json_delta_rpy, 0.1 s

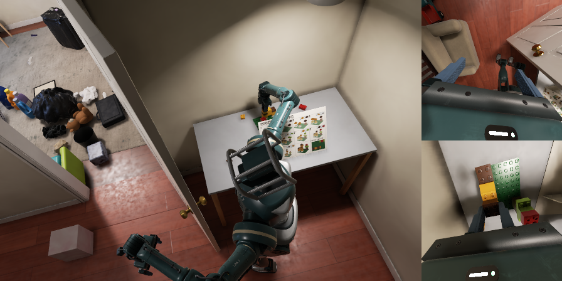R 96 -738 123, -1 0 -100, -52 85 0, 30. L 431 370 490, 0 0 -100, 0 -100 0, 110. Base. Camera -2 508 1625, 23 -52 -82, -97 -20 -14

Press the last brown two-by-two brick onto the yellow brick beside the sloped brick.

{"right": {"position": {"x": 0.3, "y": -0.9, "z": 1.0}, "grip": 0.00}}
